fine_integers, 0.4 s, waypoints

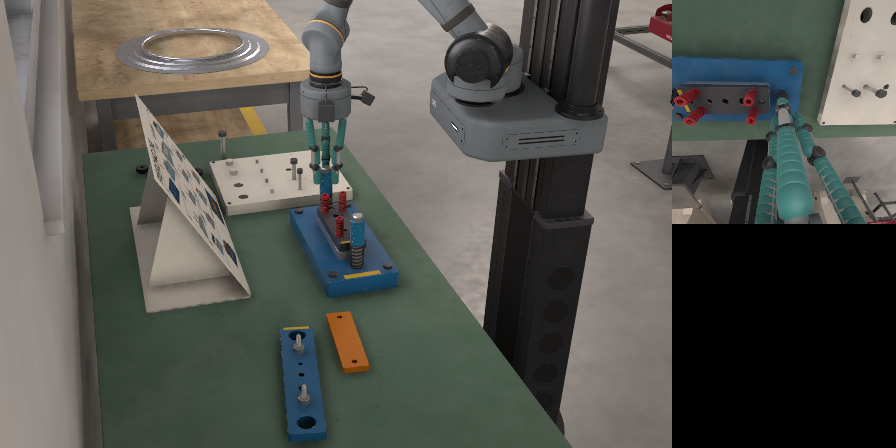R 384 -22 126, 0 1 -100, 76 -65 0, 25. Base. Camera 685 1518 879, -18 -86 -48, -98 20 1
38355,-2154,12611,-28472,-13132,-28,2543,0,0,0

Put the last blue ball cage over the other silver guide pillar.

38341,-2178,12619,-28469,-13133,-36,3563,0,2,0
